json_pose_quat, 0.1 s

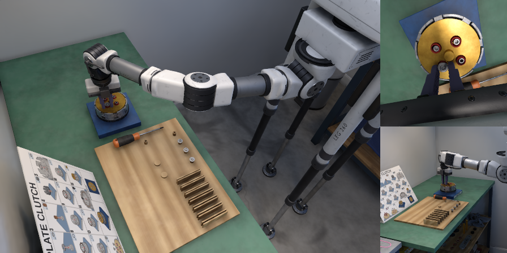R 787 -369 104, 0 0 -100, -99 17 0, 19. Base. Camera 932 410 933, -35 -52 -78, -87 49 7
{"arm": {"position": [0.787, -0.369, 0.104], "rotation": [0.001, -0.645, 0.765, -0.002], "gripper": 0.019}, "base": [0.000, 0.000, 0.000]}

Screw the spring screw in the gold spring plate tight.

{"arm": {"position": [0.789, -0.370, 0.104], "rotation": [0.000, -0.434, 0.901, -0.002], "gripper": 0.000}}
